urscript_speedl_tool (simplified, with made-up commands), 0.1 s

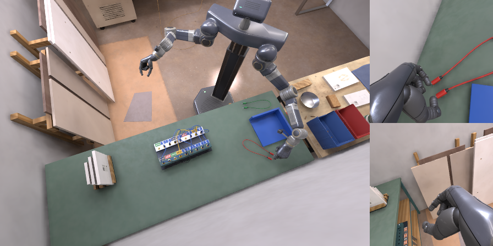R -257 958 708, -17 64 -75, -97 0 23, 14, tips 15 26 124, 15 67 126, 7 43 74, -10 40 66, -21 39 59. L 678 1232 220, -1 100 0, 50 0 86, 14, tips 18 -27 106, 17 -68 108, 7 -43 74, -10 -40 66, -22 -39 59. Base. Camera 2131, 1 94 35, 100 -1 0

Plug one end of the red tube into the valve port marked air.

right: speedl(in_tool([0.000, 0.000, 0.000, 0.00, 0.00, 0.00]), a=5)
right: rq_move(216)
right: set_thumb([0.000, 0.000, 0.000])
right: set_index([0.000, 0.000, 0.000])
right: set_middle([0.000, 0.000, 0.000])
right: set_ring([0.000, 0.000, 0.000])
right: set_little([0.000, 0.000, 0.000])
left: speedl(in_tool([-0.006, -0.007, 0.005, -0.02, -0.06, -0.01]), a=5)
left: rq_move(217)
left: set_thumb([0.000, 0.000, 0.000])
left: set_index([0.000, 0.000, 0.000])
left: set_middle([0.000, 0.000, 0.000])
left: set_ring([0.000, 0.000, 0.000])
left: set_little([0.000, 0.000, 0.000])
set_base([0.000, 0.000, 0.00])
